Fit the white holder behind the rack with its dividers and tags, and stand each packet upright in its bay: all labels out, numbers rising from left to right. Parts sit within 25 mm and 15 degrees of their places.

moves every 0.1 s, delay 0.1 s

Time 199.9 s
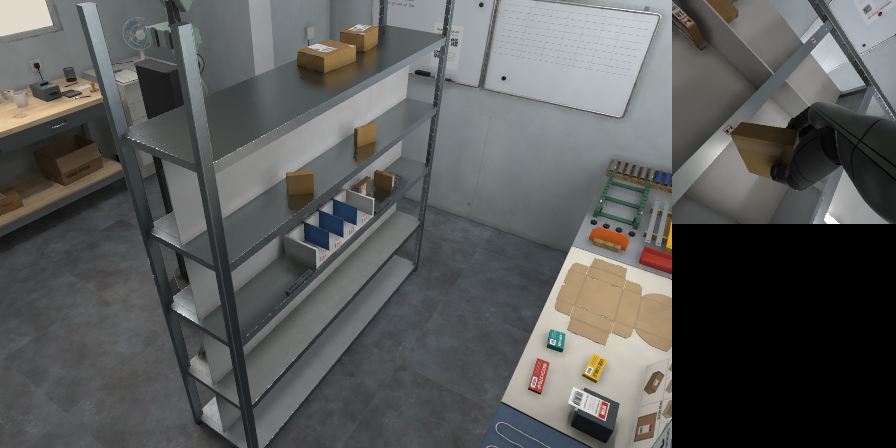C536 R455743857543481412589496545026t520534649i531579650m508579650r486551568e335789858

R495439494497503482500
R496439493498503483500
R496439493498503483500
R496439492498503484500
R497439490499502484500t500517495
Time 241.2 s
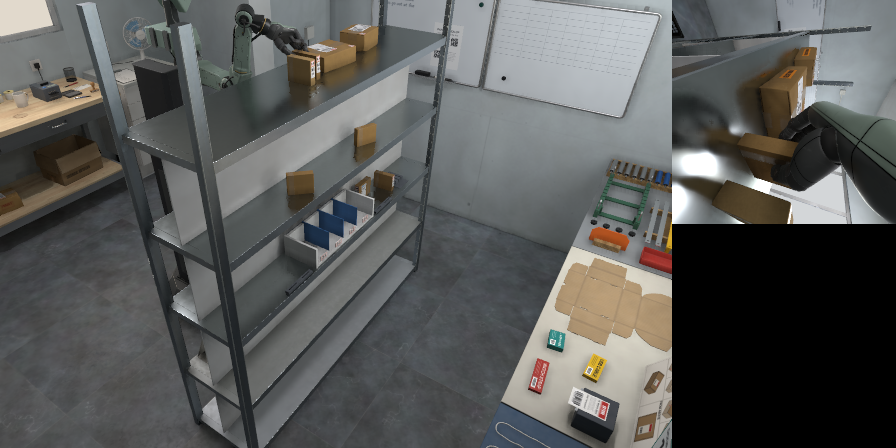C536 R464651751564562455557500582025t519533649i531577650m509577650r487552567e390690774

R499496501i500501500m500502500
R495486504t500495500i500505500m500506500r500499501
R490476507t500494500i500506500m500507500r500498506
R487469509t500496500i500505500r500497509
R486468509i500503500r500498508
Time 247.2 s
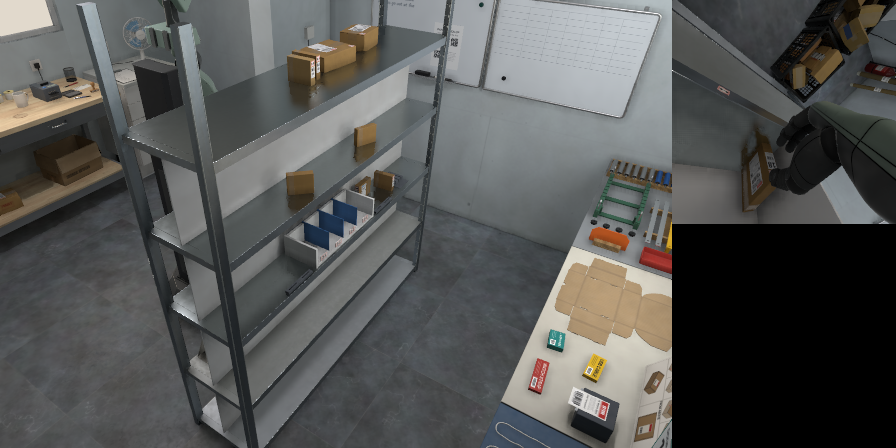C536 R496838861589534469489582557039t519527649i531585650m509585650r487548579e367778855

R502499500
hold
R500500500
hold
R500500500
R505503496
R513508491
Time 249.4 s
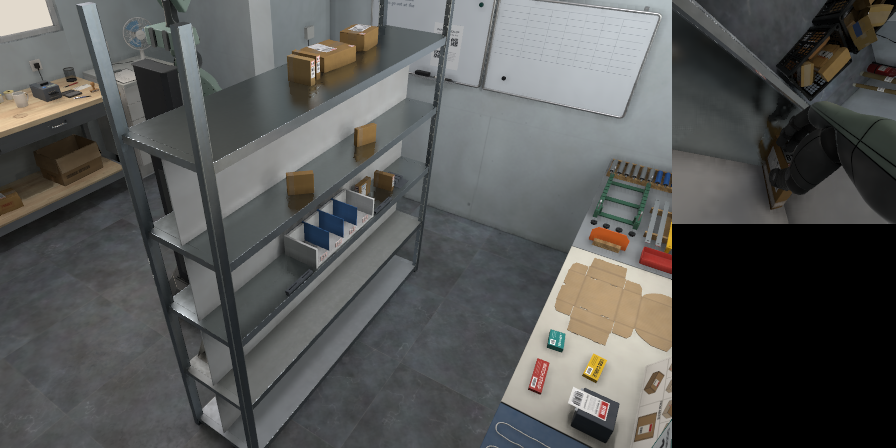C536 R506843845589535471487581557039t519527649i531585650m508586649r487548579e379771848

R505498483m500498502
R504499484m500499501
R500500486
R499499487m500501499
R499499488
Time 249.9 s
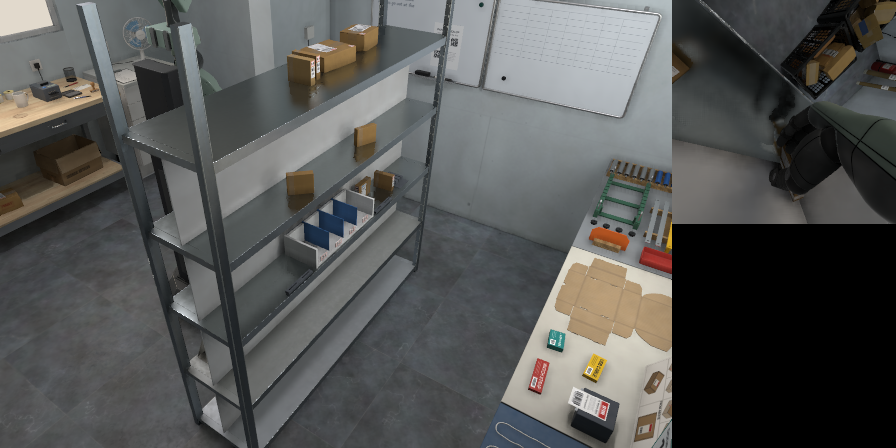C536 R507842836589534470488581557038t519527649i531585650m508584651r487548579e379771845

R500500491
hold
hold
hold
hold
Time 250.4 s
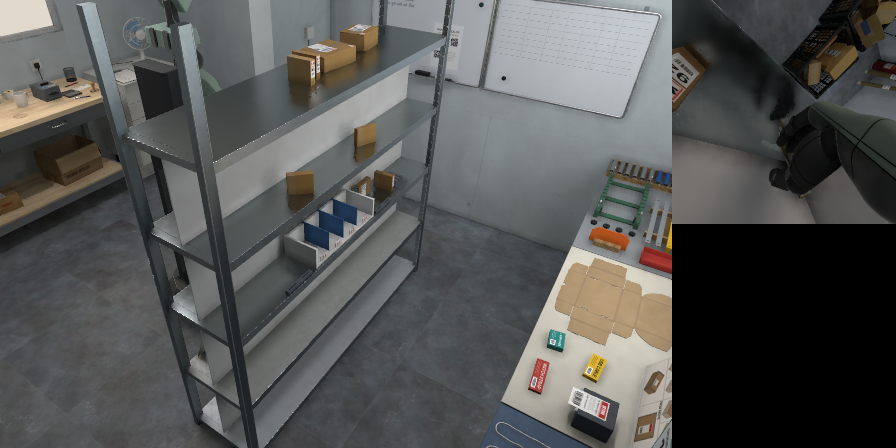C536 R507842832589534469488581557039t519527649i531585650m508585650r487548579e380771844

R499500500
hold
R499501500
R498500500
hold
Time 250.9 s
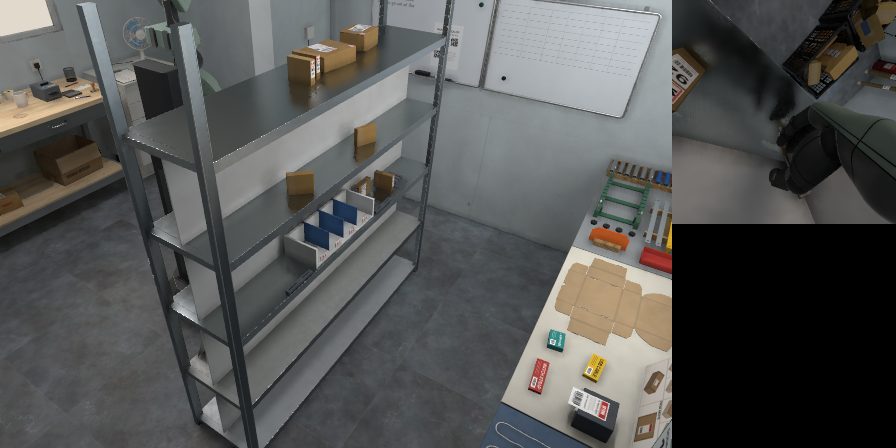C536 R506842832589534469488581557039t519527649i531585650m508585650r487548579e380771844

hold
hold
R491499498
R482499498
R476496503
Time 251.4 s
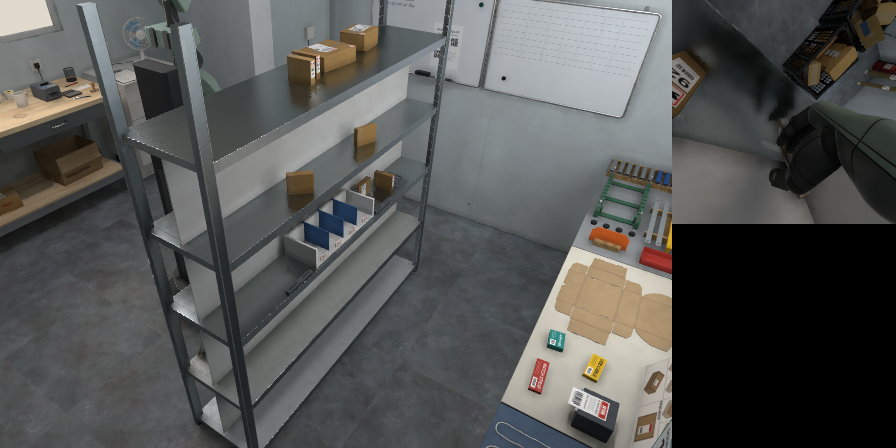C536 R505842832589534469488581557039t519527649i531585650m508585650r487548579e377772844

R476490508
R477489511
R482491511
R490495507
hold
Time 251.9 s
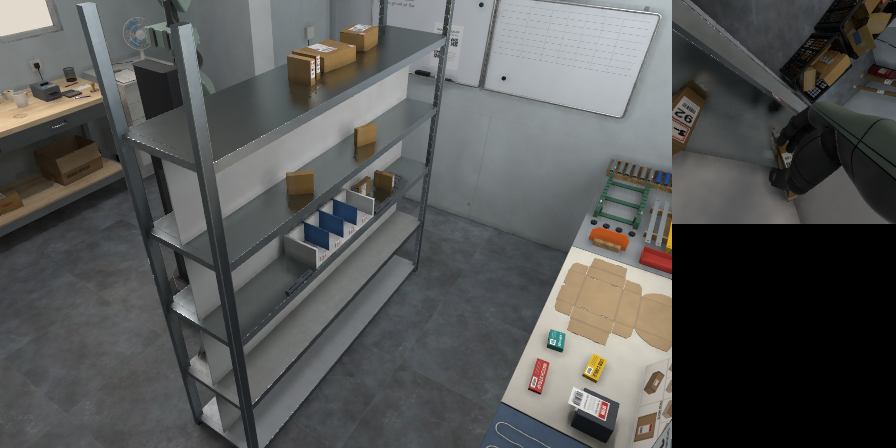C536 R492838836589534470488581557039t519527649i531585650m508585650r487548579e363780846

R500500500
hold
R499499500500501500500
R496498503504505499500
R492497507509510498500
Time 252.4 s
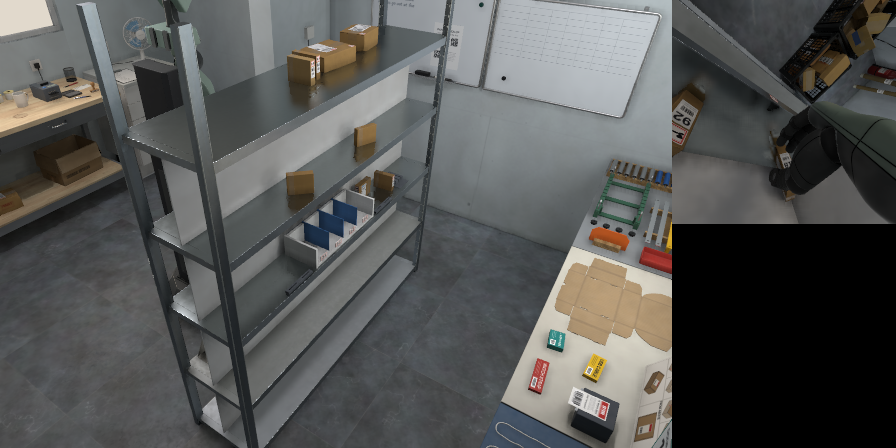C536 R492837837589534469489581557039t519527649i531585650m508585650r487548579e362781846

R487494508515517497500
R484492508520523496500
R482492506522525495500
R484491503523525494500
R486491501524525494500
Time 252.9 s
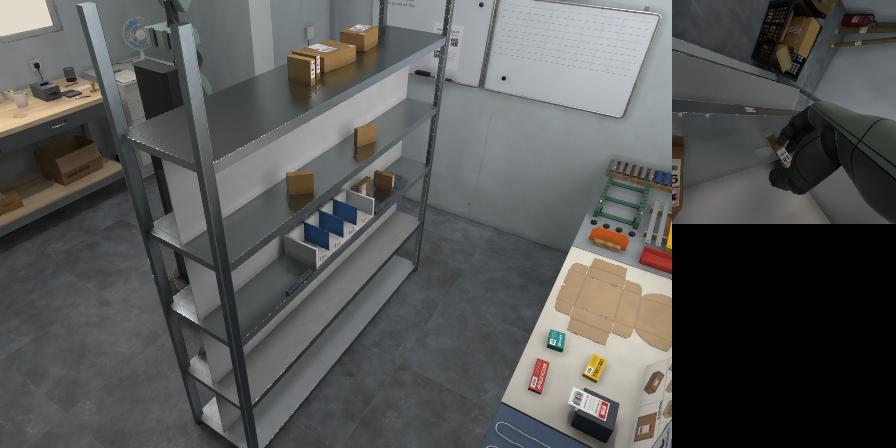C536 R484834840577542451517560578039t519527649i531585650m508585650r487548579e352785848

R487491500524525494500
R488492499523525495500
R490493497523524494500
R491493496523523494500
R492494495523523494500
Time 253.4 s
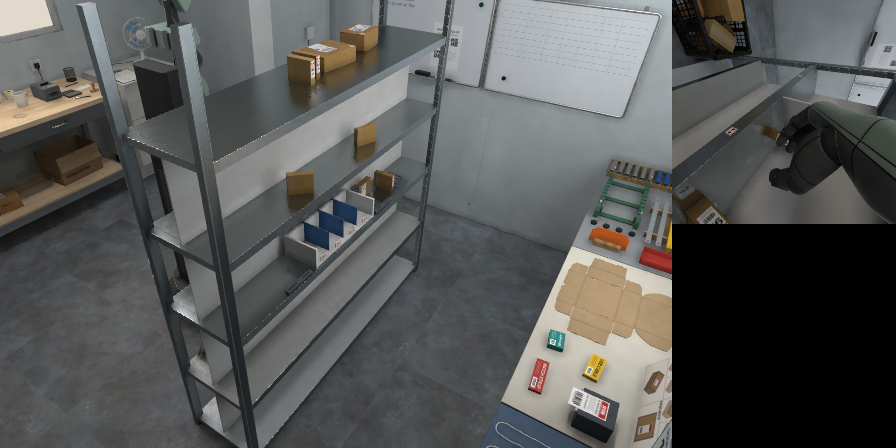C536 R476830839556559442560519578039t519527649i531585650m508585650r487548579e343787849

R494494495523522493500
R494494495522521493500
R494494494522521493500
R494495494523521492500
R494495493523520492500
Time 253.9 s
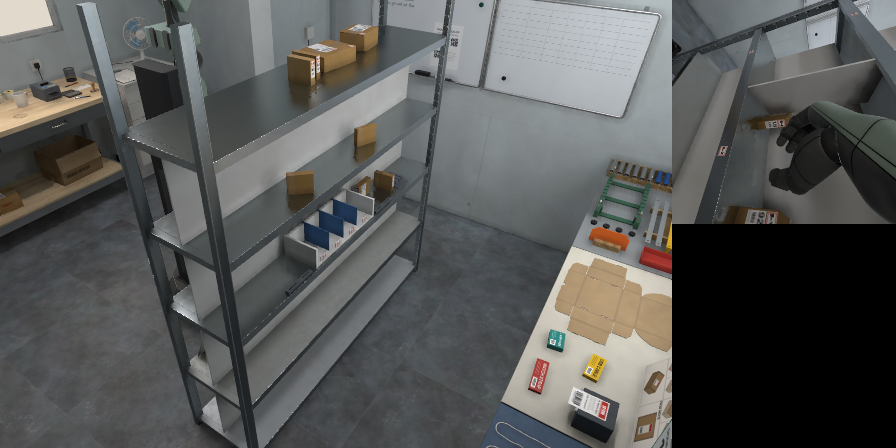C536 R472828836542577452587481546039t519527649i531585650m508585650r487548579e337788849

R494495492523520492500
R495495492523520491500
R495496491523519491500
R494496491524519491500
R494495490524519490500
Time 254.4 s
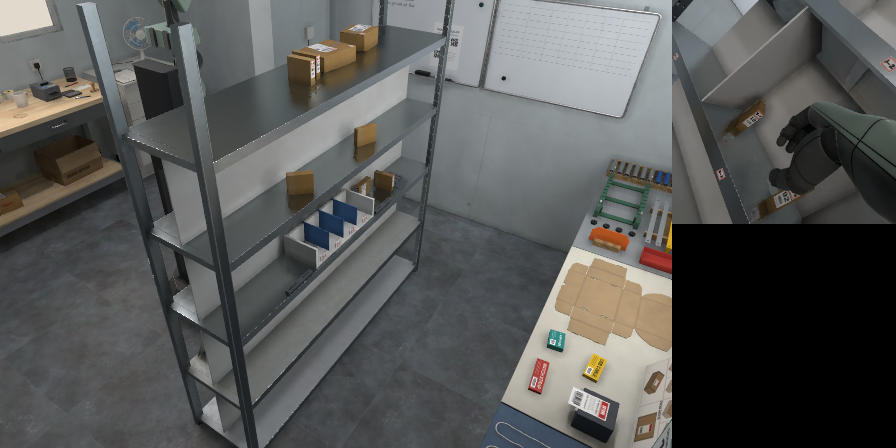C536 R469826833541587474590456497039t519527649i531585650m508585650r487548579e331789849

R495496490523518489500
R496496489523518489500
R496496488524518490500
R496496487524518489500
R497497486523518488500
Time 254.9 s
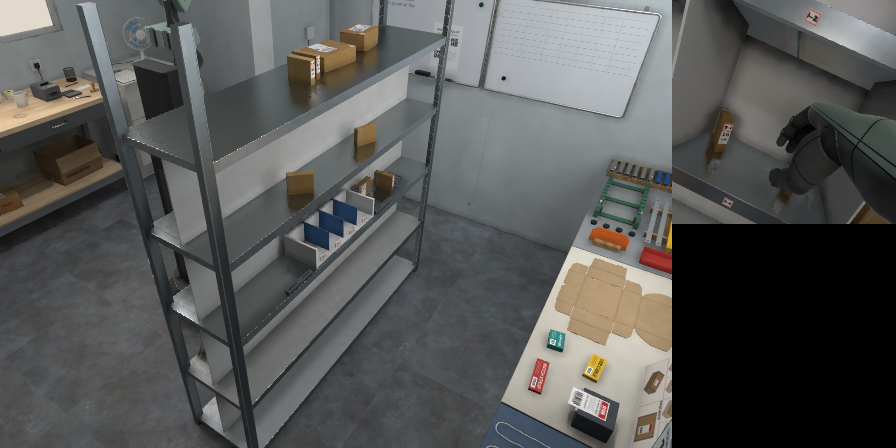C536 R466823828554584499571454446039t519527649i531585650m508585650r487548579e326789849

R498497485523518488500
R500497485523518488500
R501497484524518488500
R504498484524518488500
R507499486522517488500
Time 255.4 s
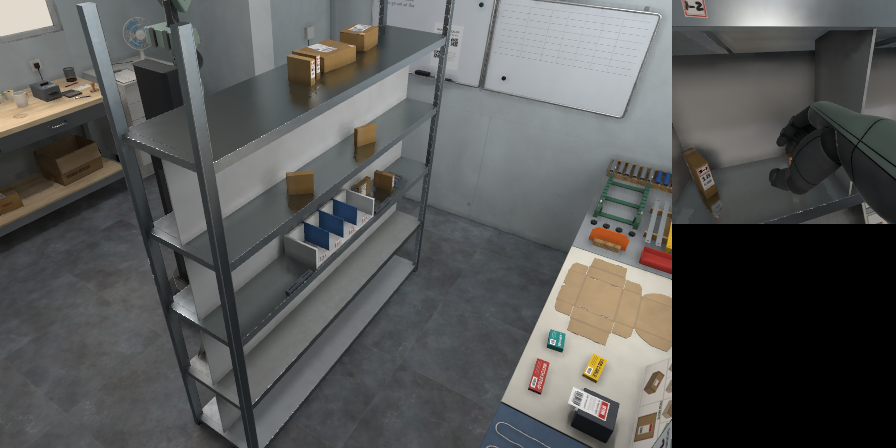C536 R466820820574567512537475410039t519527649i531585650m508585650r487548579e325789849

R508499489518515490500
R507500492514511493500
R504500496507506496500
hold
R499500500500500500500
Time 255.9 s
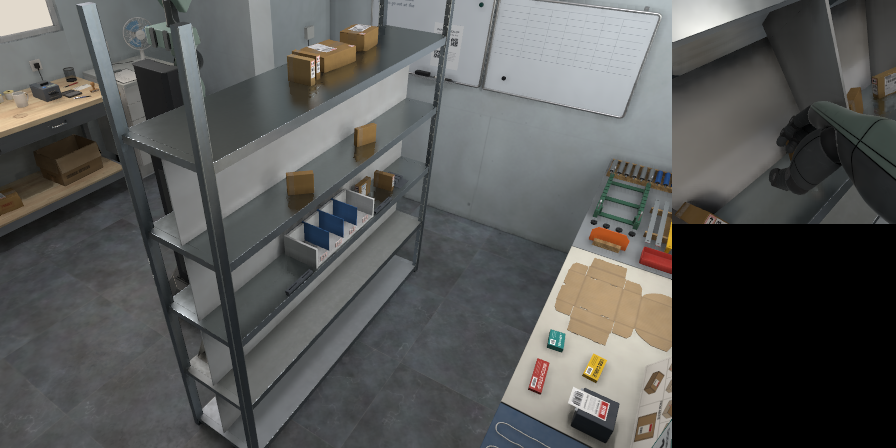C536 R470819815586550511512500401039t519527649i531585650m508585650r487548579e330789848

hold
R500500500
hold
hold
R501500501
hold
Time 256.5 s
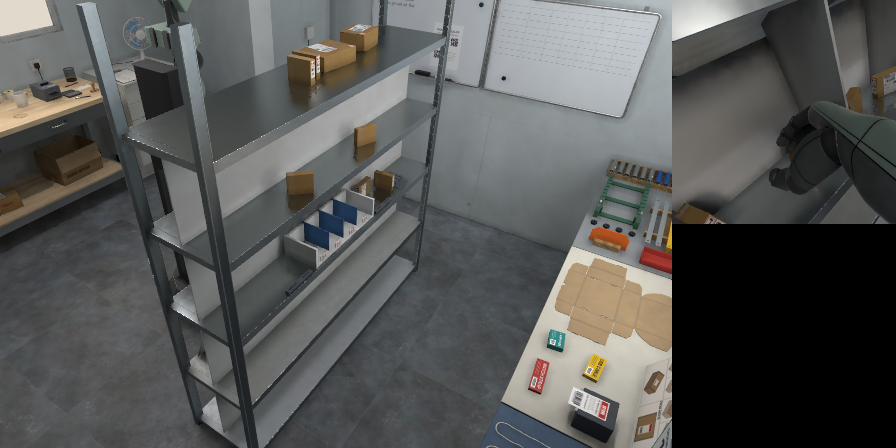C536 R470820815586550511512500401039t519527649i531585650m508585650r487548579e330789848

hold
hold
B504500500
B514500500
B526500500
B538500500
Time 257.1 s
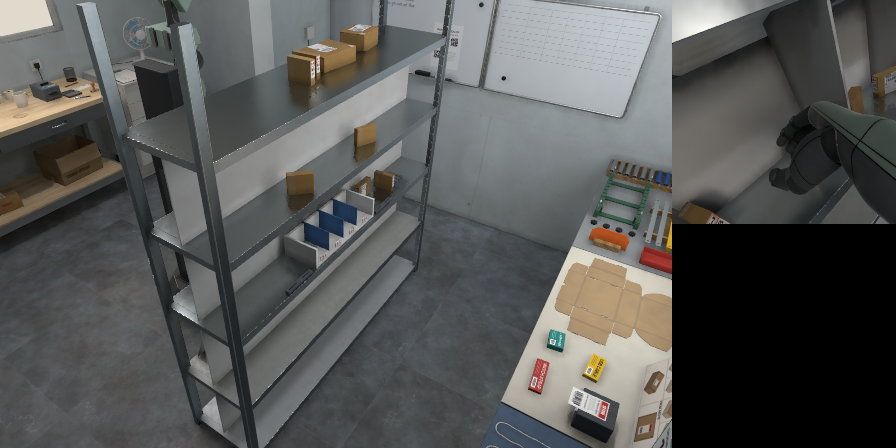C536 R472819816586550511512500401039t519527649i531585650m508585650r487548579e332789850

B546500500
B551500501
B551500501
B548500500
B541500500
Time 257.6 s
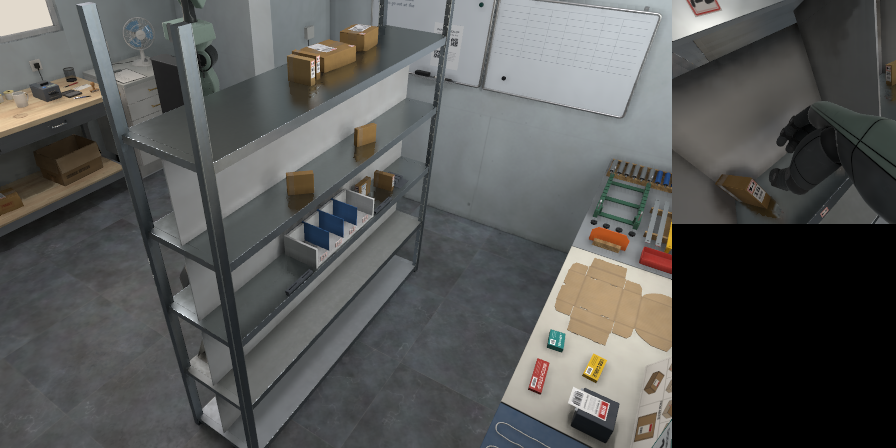C536 R486820838586550511513500401039t519527649i531585650m508585650r487548579e345789871

B531500500
B518500500
hold
hold
hold
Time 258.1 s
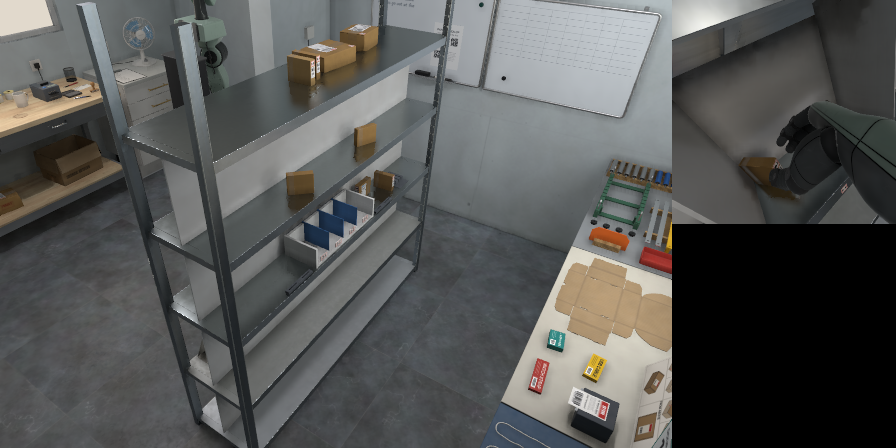C536 R494820850586550510512500401039t519527649i531585650m508585650r487548579e353789883

hold
hold
hold
hold
hold
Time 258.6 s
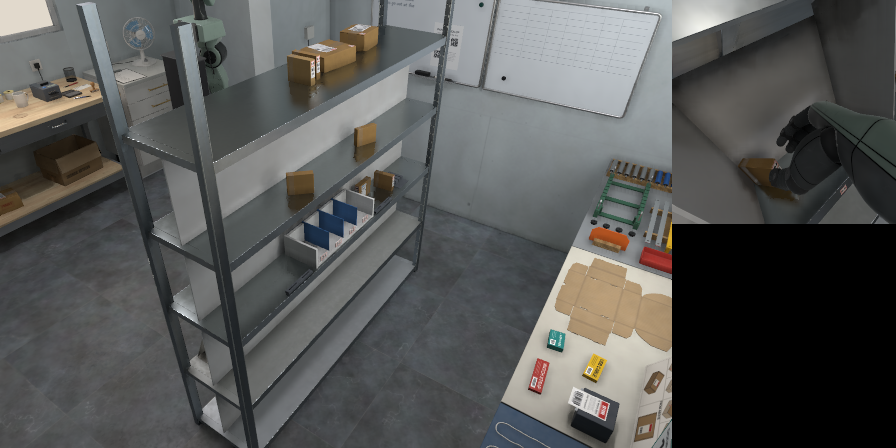C536 R494820850586550511513500401039t519527649i531585650m508585650r487548579e353789883

R504508495
R509516492501501500500
R511522489
R511523488
R512519490
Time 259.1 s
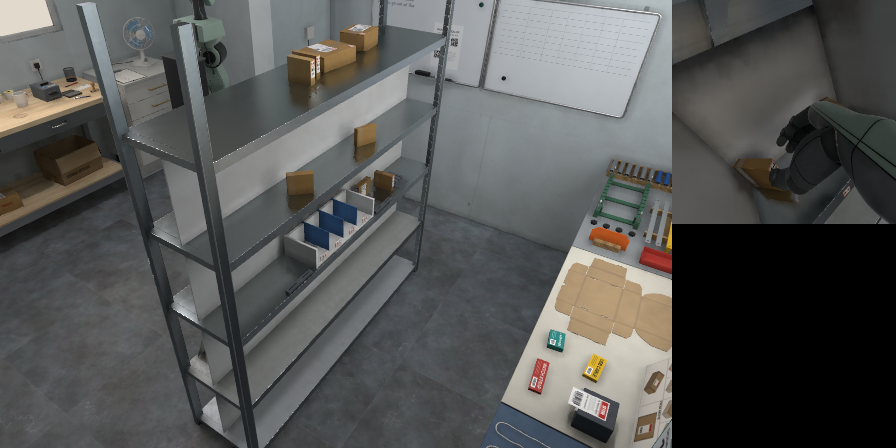C536 R497826846586550511512501401039t519527649i531585650m508585650r487548579e357789882

R512512495499500500500
R508506499
hold
hold
hold
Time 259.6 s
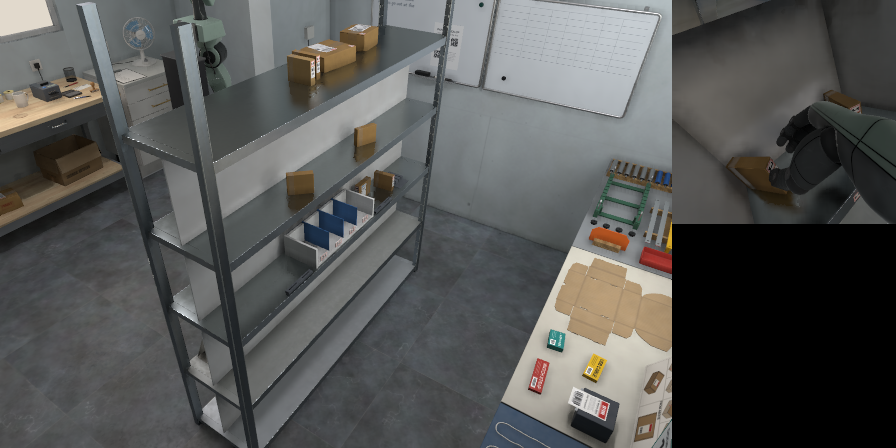C536 R502832844586550510512500401039t519527649i531585650m508585650r487548579e364787881

hold
hold
R507505501t500497500i500504500m500504500
R514509503t500496500
R519511504500499501500
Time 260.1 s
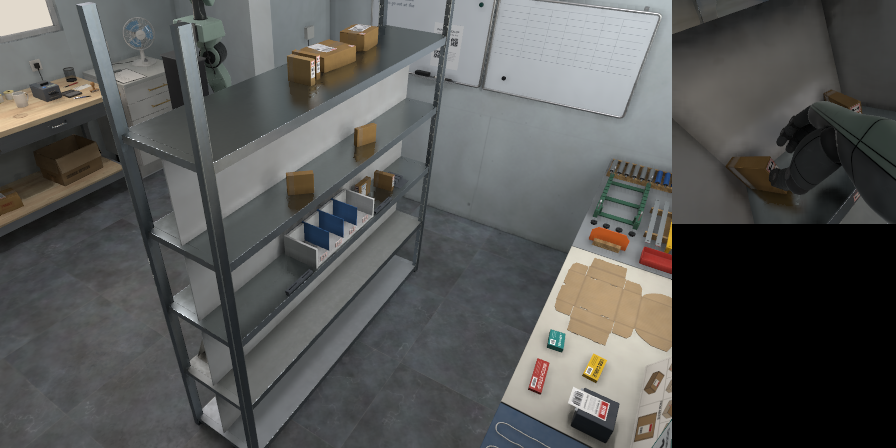C536 R503833844586550510512500401040t519526649i531586650m508586650r487548579e365787880

R520513503
R520513503
R519511503
R517509503
R513508502
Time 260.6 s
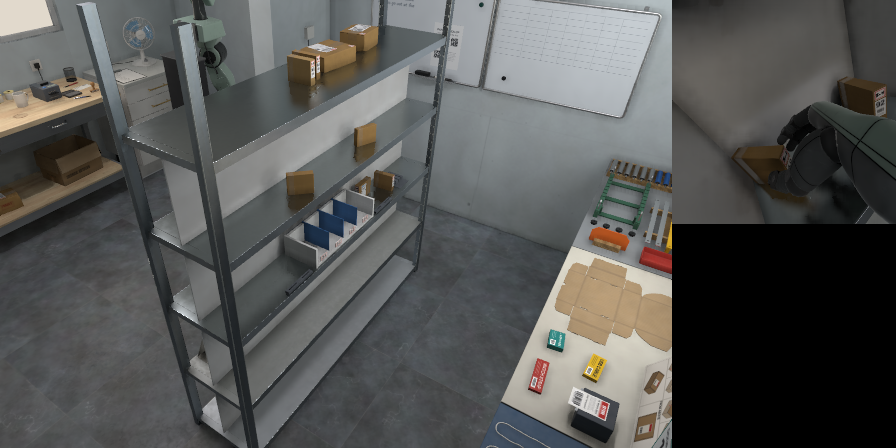C536 R514839846586550511513500401046t519523649i531589650m508589650r487548579e379783879

R507505501
hold
hold
hold
R500500500
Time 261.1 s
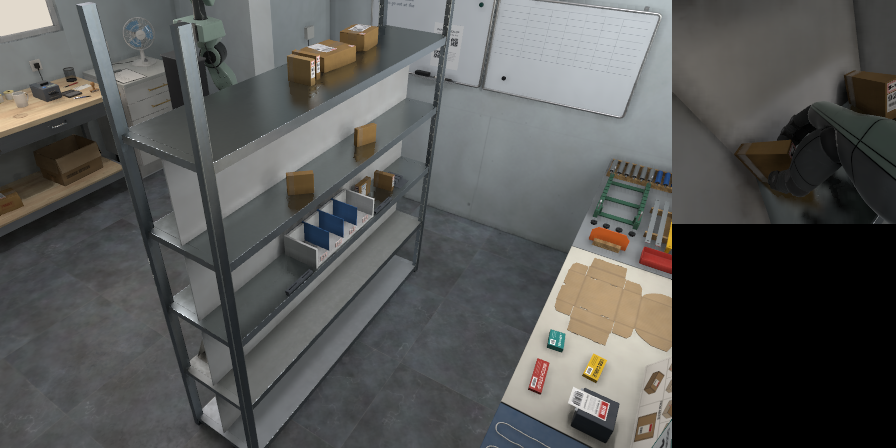C536 R517841846586550511513500401046t519523649i531589650m508589650r487548579e385781879

Rt501503500i500499500m500498500
Rt501507500i500495500m500495500
Rt500510500i500492500m500492500
Rt500511500i500490500m500490500
Rt500502500m500497500
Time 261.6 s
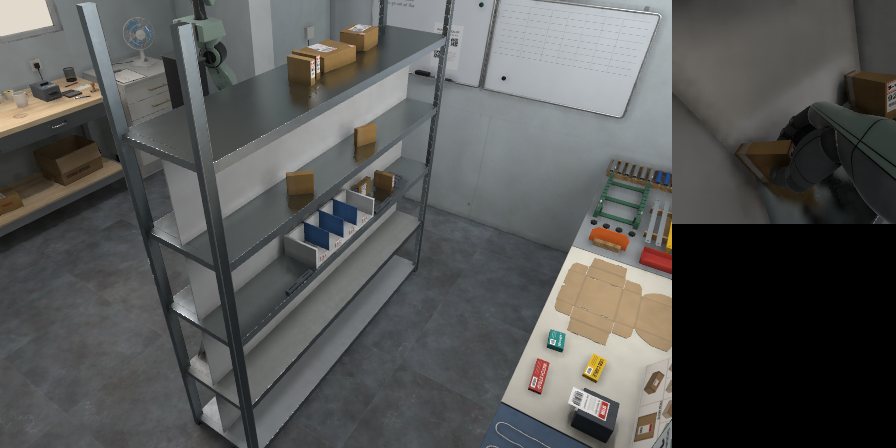C536 R517841846586550511513500401031t519532649i531582650m508582650r487548579e385781879

Rt500504499i500498500m500498499
Rt501510497i499497499m500495498r500501497
Rt502517495i499493498m500492497r500500496
Ri499492498
Rt501514496m500492497r500500497
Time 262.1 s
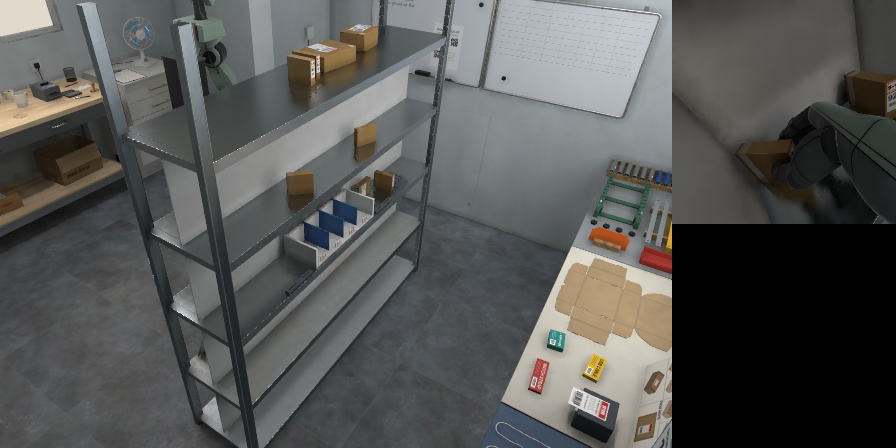C536 R517841846586551511513500401022t520537648i531578650m508578649r487549576e385781879

R499499500i499492498r500500497
R493494499r500500497
R485488498r500501497
R474487497r500501497
R466490496
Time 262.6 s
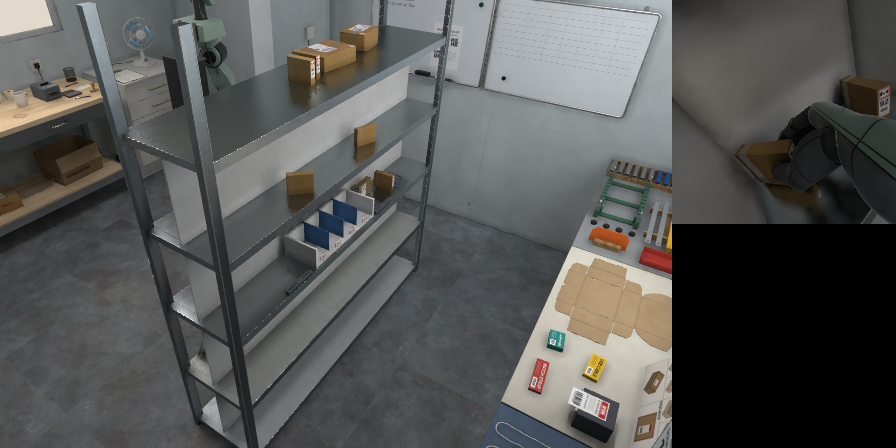C536 R513838846585551511513500401022t520537648i531578650m508578649r487549571e379783879

R462492496500499499500r500501497
R461492500500498499500
R461494514499495499500
R461496529498492500500r500502499
R464499542498489500500
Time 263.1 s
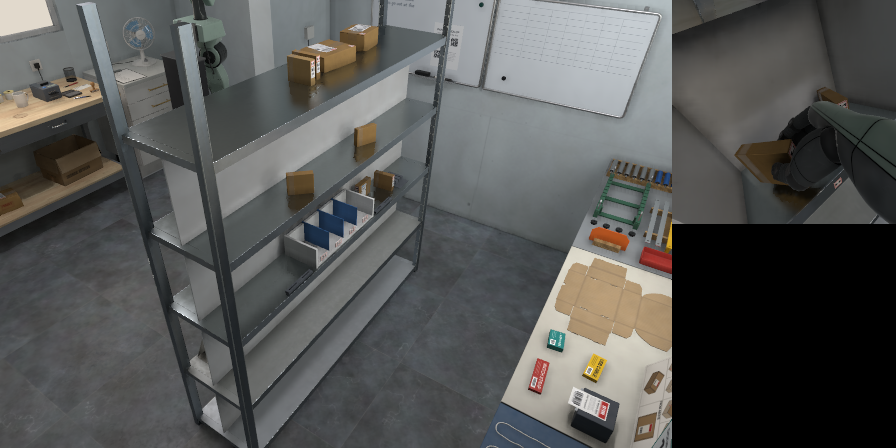C536 R491835849585551515518499402022t519537648i531578650m508578649r487550568e355789882

R469504549499487500500
R478516549498487502500
R486526545497489504500
R489526536496492506500
R489520526495495507500
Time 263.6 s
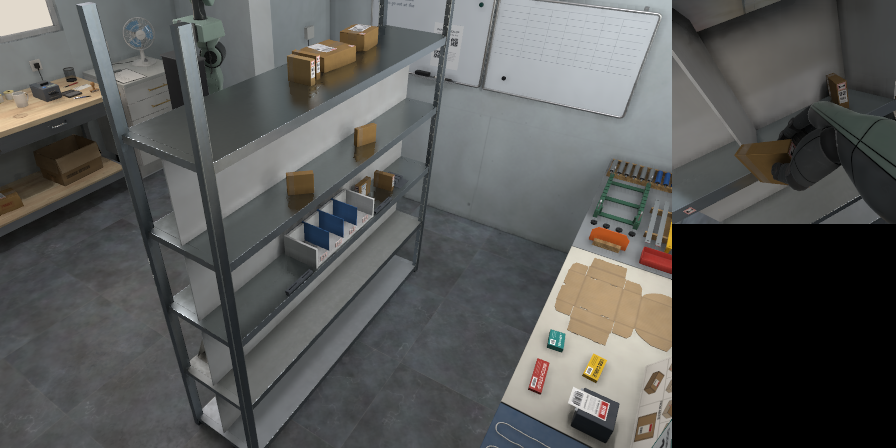C536 R478842874577556529538496407022t519537648i531578650m508578649r487552567e338789884

R492511515
hold
R500500500500499500500
R501500500
hold
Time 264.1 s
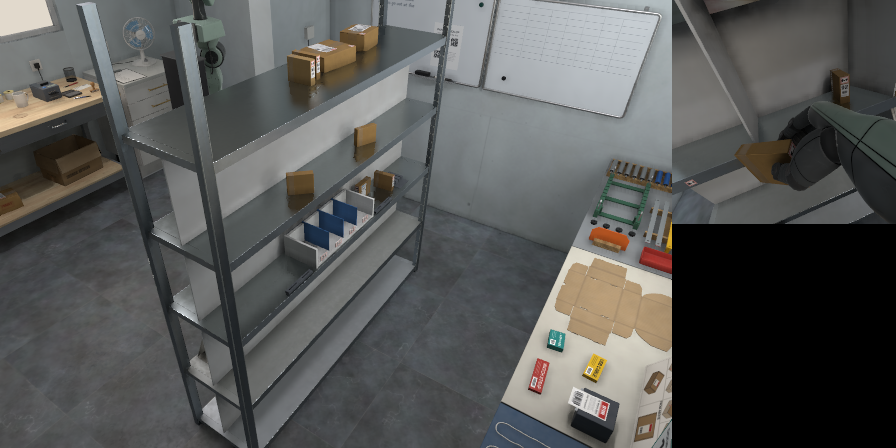C536 R475846879574561529541494409022t519537648i531578650m508578649r487552567e337789883

B496500500
B489500500
B480500500
B472500500
R498499497 B465500500
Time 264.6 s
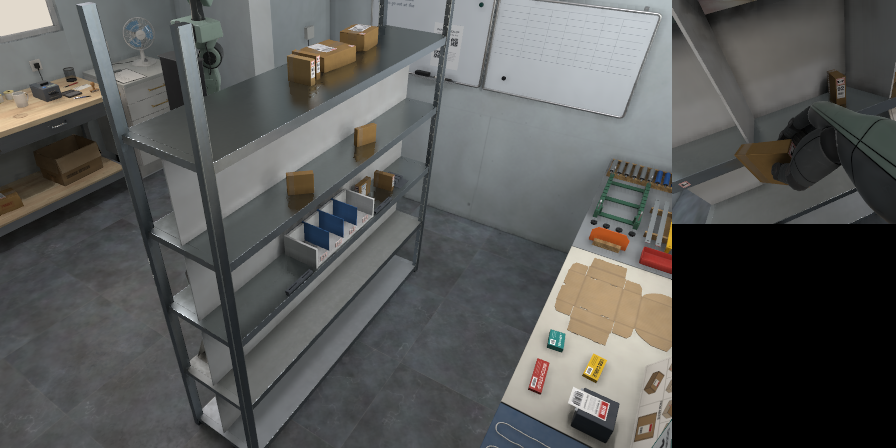C536 R472846875573561529541494409022t519537648i531578650m508578649r487552567e334789879

B459500499
B453500499
B448500500
B443500500
B441500499
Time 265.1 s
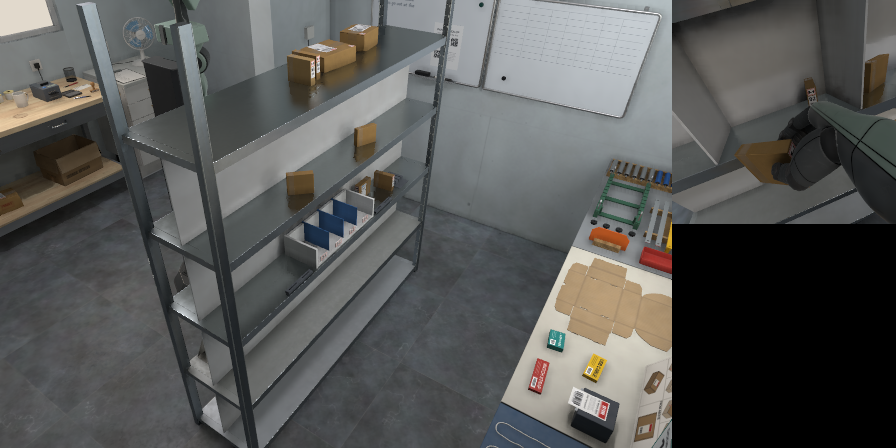C536 R458846853573561529541494409022t519537648i531578650m508578649r487552567e321789859

B439500499
B438500500
B439500500
B441500499
B443500499
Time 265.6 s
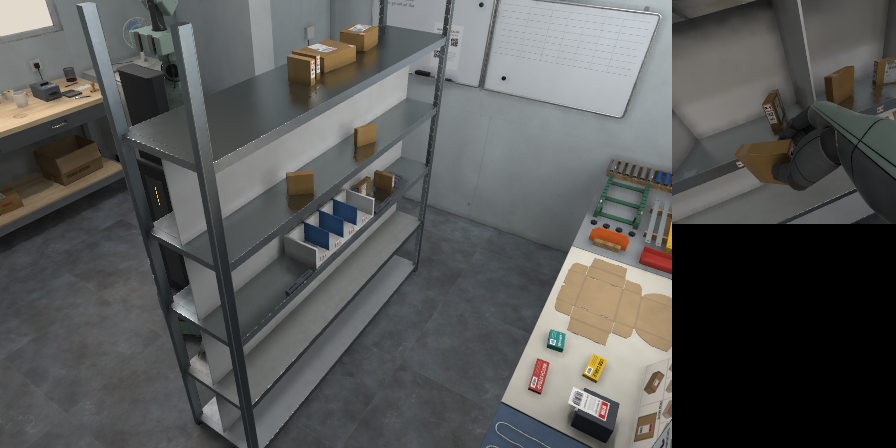C536 R439846824574561529541494409022t519537648i531578650m508578649r487552567e302789832

B447500500
B452500500
B457500499
B464500499
B471500500
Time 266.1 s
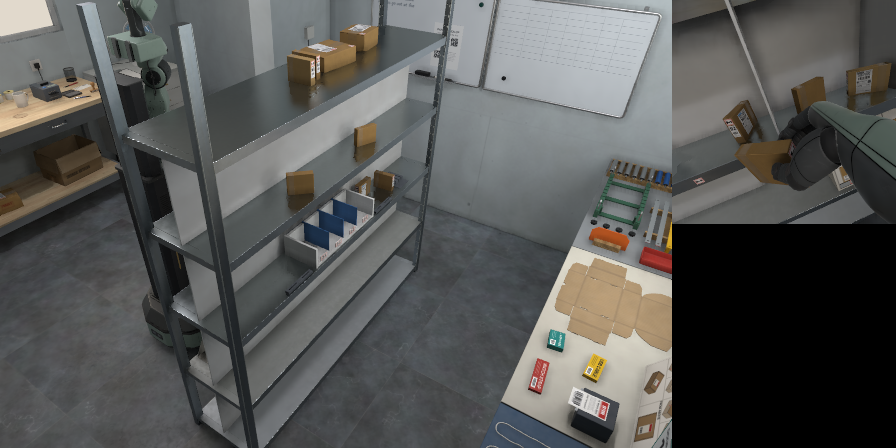C536 R424846801574561529541494409022t519537648i531578650m508578649r487552567e287789808

B479500500
B487500500
hold
hold
hold
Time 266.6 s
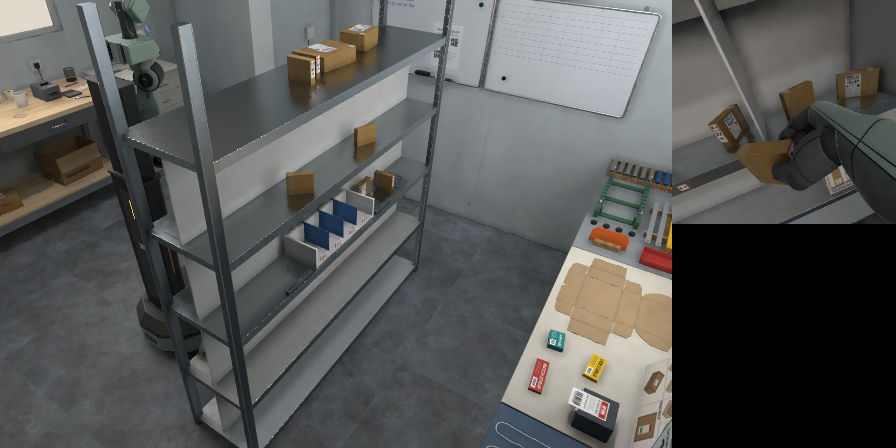C536 R419846795574561529541494409022t519537648i531578650m508578649r487552567e281789800

hold
hold
hold
hold
hold
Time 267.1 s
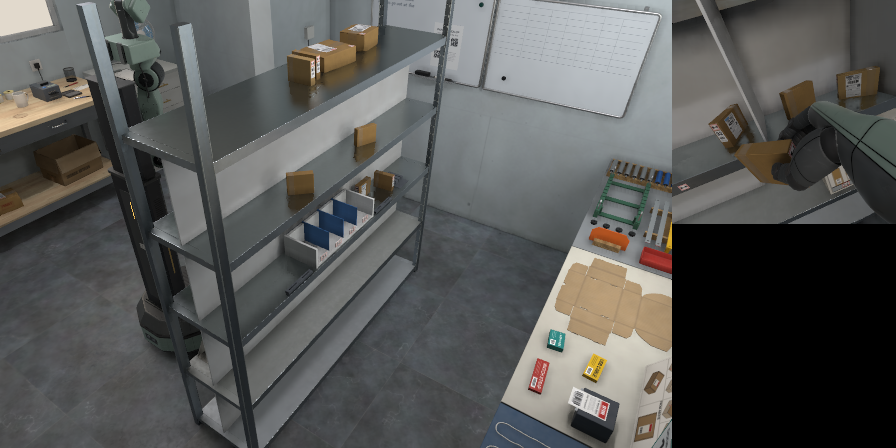C536 R419846795574561529541494409022t519537648i531578650m508578649r487552567e281789800

R496490502503504501500
R491477504505508503500
R489461502507509503500
R490448499508509503500
R492441496508508503500
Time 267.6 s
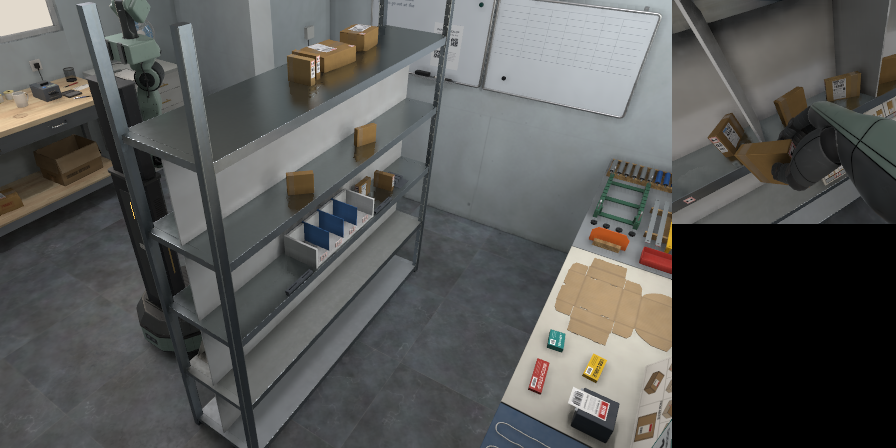C536 R416833796574562525530503405022t519537648i531578650m508578649r487552567e277789799

R494438494508507502500
R495438490508506501500
R495438487509505500500
R494438484511504499500
R493440481512503499500
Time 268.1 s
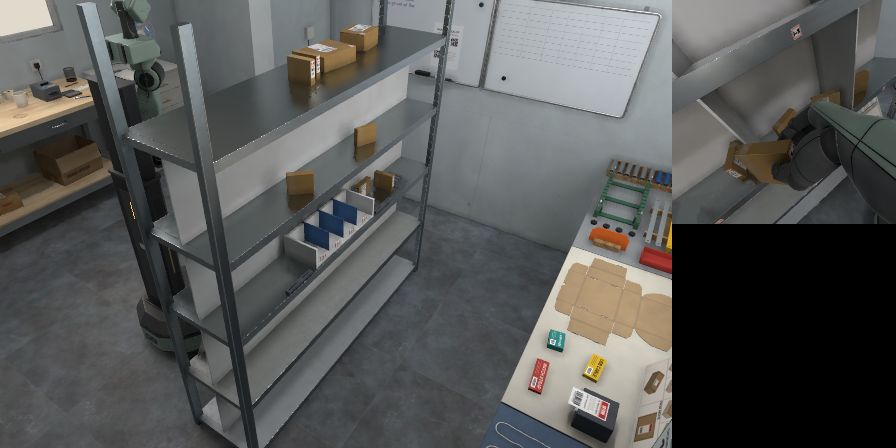C536 R412800791576559526518520404022t519537648i531578650m508578649r487552567e278789800

R493447477514502497500
R493453473516500495500
R492460472515499494500
R491467473513498494500
R492472475512497494500
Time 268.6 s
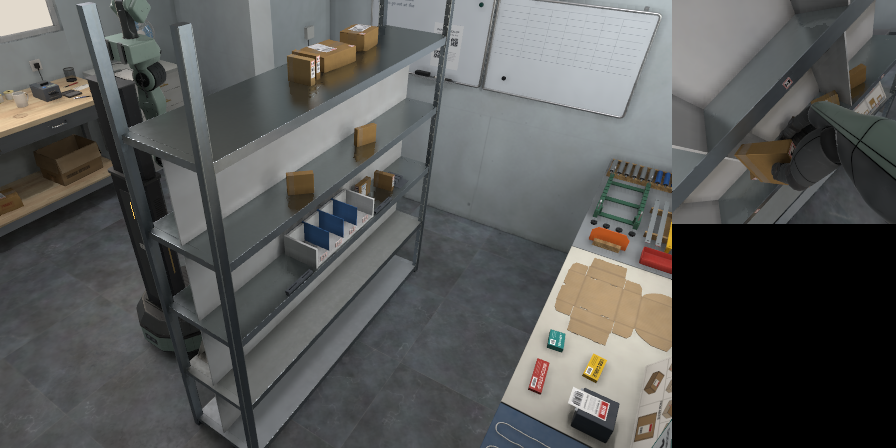C536 R408773778580544540519544413022t519537648i531578650m508578649r487552567e286790801

R492473476511496493500
R491469475509495492500
R490466475508493492500
R490462475506492492500
R489453476502492492500
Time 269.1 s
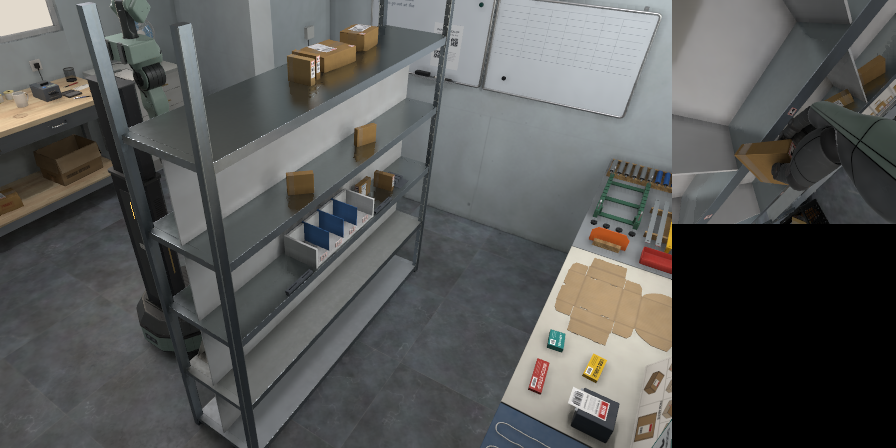C536 R402755765580524555535556425022t519537648i531578650m508578649r487552567e295789796

R489445478498491492500
R489441482495491492500
R490440485493491493500
R492441487491492494500
R493442488490492494500
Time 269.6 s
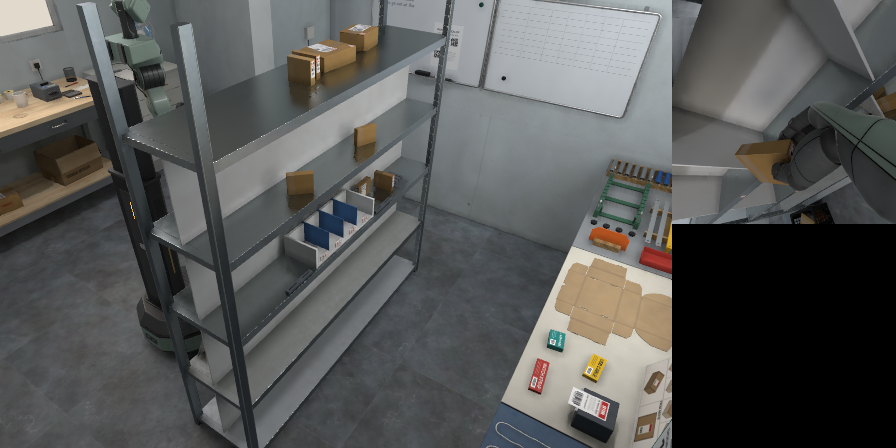C536 R396724755573518566554544428022t519537648i531578650m508578649r487552567e311783772

R494444490490493495500
R495447490491494495500
R496447490490494495500
R497447490490494496500
R498447490490495496500
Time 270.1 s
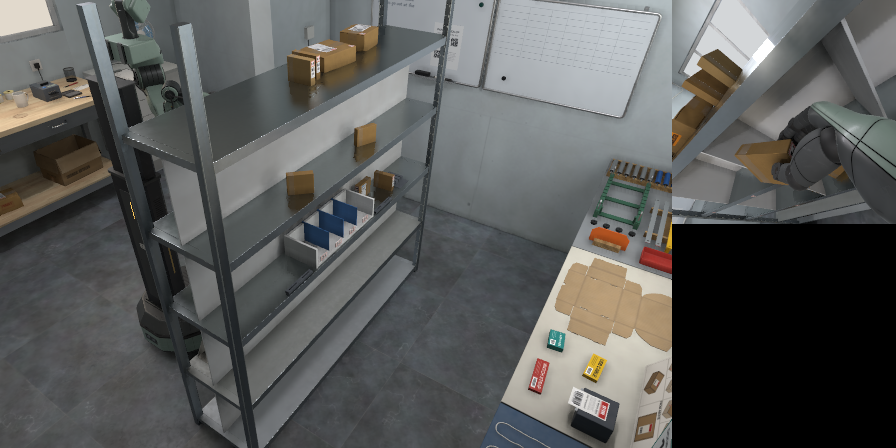C536 R393694749566526570566525429022t519537648i531578650m508578649r487552567e325764743

R500446489490495496500
R501445487489495496500
R503445485489495496500
R505445484490496496500
R509444481490497497500
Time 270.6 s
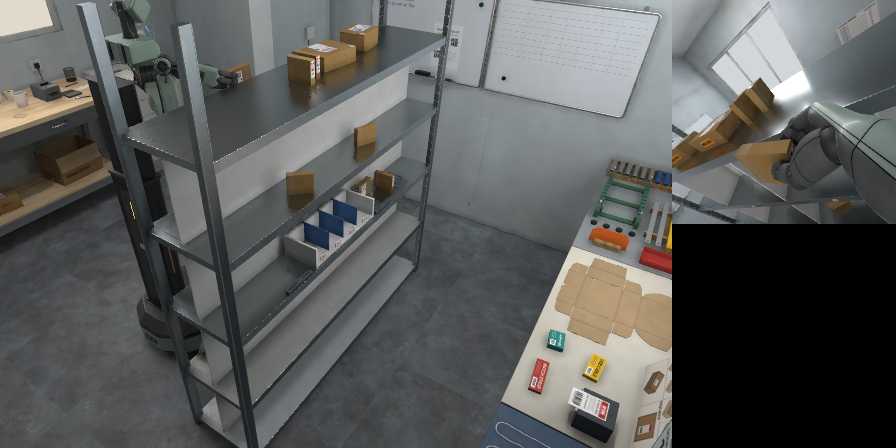C536 R393665742561537570574506433022t519537648i531578650m508578649r487552567e334735722

R514445477491498498500
R521448472492499499500
R526453468494500500500
R531462465496502501500
R534471463497503501500
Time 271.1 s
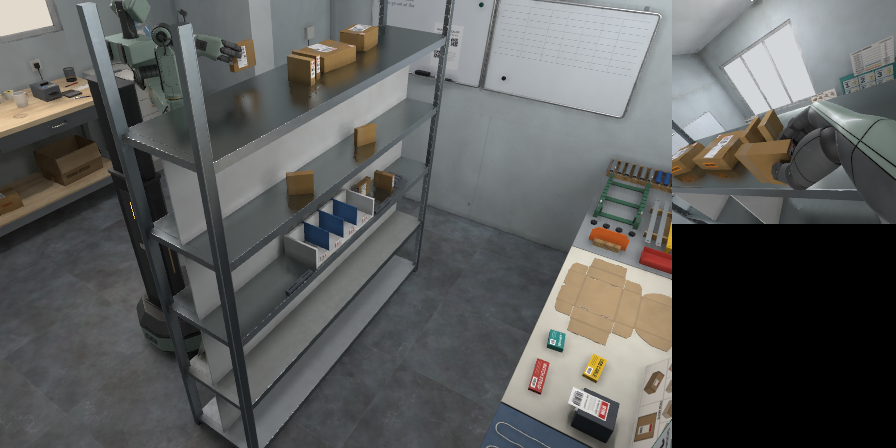C536 R404637726558547567577496436022t519537648i531578650m508578649r487552567e340703714

R534484464499504502500
R533499467501505503500
R526512474501506502500
R515520485501505501500
R506518494501503501500
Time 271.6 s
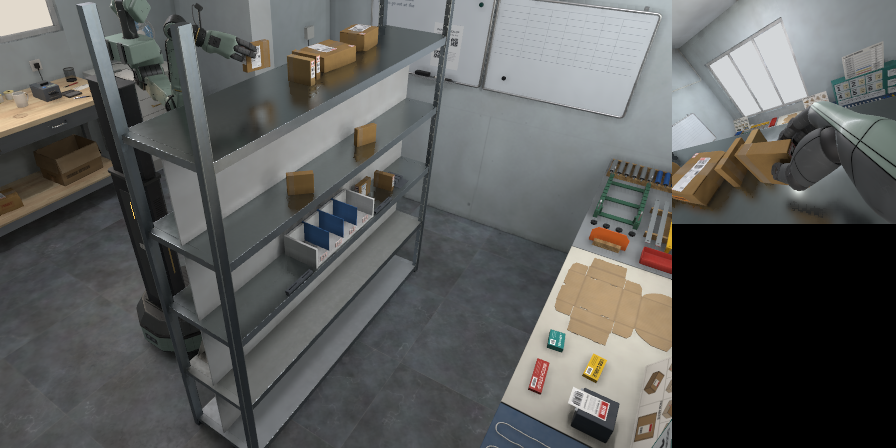C536 R420634709559551563573499432022t519537648i531578650m508578649r487552567e345689716

hold
hold
hold
R500501500
hold
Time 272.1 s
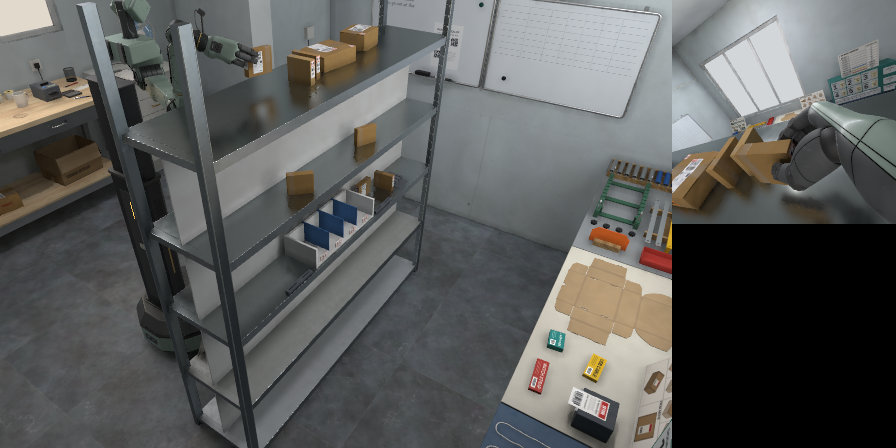C536 R420637709560551562572500431022t519537648i531578650m508578649r487552567e346693716

hold
R500500500
hold
Rt502513497m499492498
hold
hold
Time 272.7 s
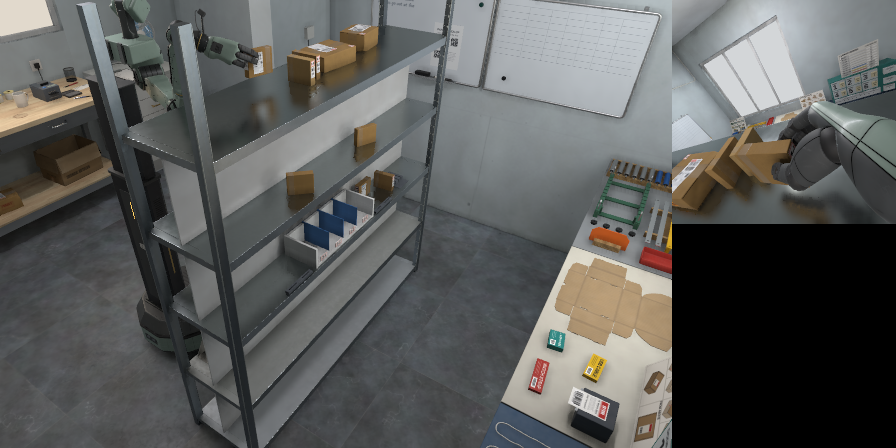C536 R421638708560551562572500431022t520536648i531578650m508578649r487552567e346693716

R499511499501501499500
R498522499
R498524499501501499500
R499521500
R500517500
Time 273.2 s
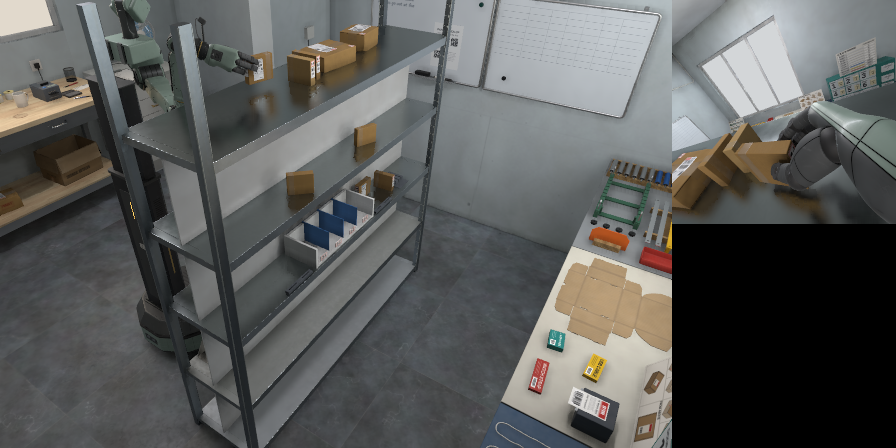C536 R420645708561549562571500430022t520536648i531577650m508577649r487552567e345701717

R500512501
hold
hold
hold
R500501500
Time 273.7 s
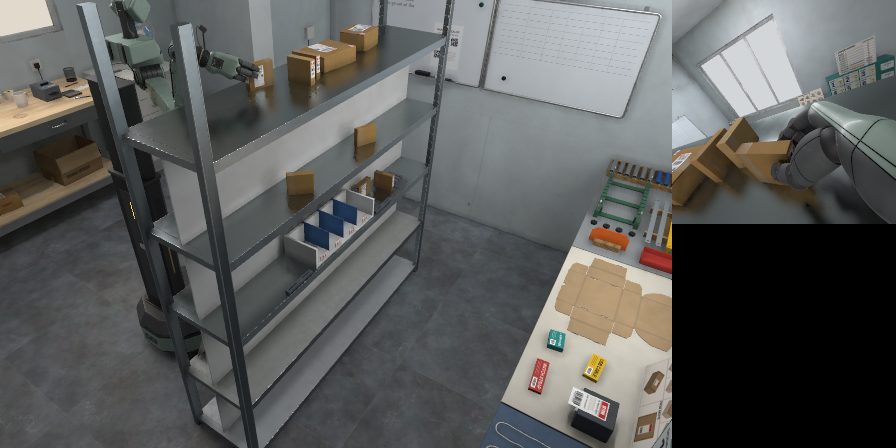C536 R420651708561549562571500430022t520536648i531577650m508577649r487552567e345707717

Rt501515496
Rt500507498i500496499m500497499
R500500500t499500500i499500500m500499500
R500499500t500499500i500501500m500501500
Ri500501500
R500499500t500500499i500501500m500501500
R500498500t500499500i500501500m500501500
